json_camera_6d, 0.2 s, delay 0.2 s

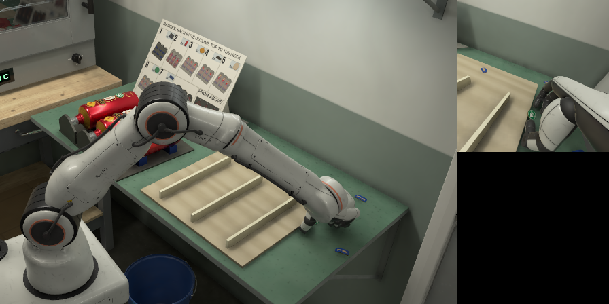R 237 190 1473, -23 61 76, 71 -43 55, 19, tips 24 38 155, 24 96 157, 8 62 105, -14 58 93, -31 55 84. Base. Camera 949, 7 -83 -55
{"arm": {"position": [0.237, 0.190, 1.473], "rotation": [-0.663, -0.669, 0.336, 0.714, -0.429, 0.554], "gripper": 0.019, "thumb": [0.024, 0.038, 0.155], "index": [0.024, 0.096, 0.157], "middle": [0.008, 0.062, 0.105], "ring": [-0.014, 0.058, 0.093], "little": [-0.031, 0.055, 0.084]}, "base": [0.000, 0.000, 0.000]}

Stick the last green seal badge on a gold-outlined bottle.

{"arm": {"position": [0.236, 0.193, 1.474], "rotation": [-0.662, -0.668, 0.338, 0.715, -0.429, 0.553], "gripper": 0.016, "thumb": [0.024, 0.042, 0.155], "index": [0.024, 0.093, 0.157], "middle": [0.008, 0.062, 0.105], "ring": [-0.014, 0.058, 0.093], "little": [-0.030, 0.055, 0.084]}, "base": [0.000, 0.000, 0.000]}
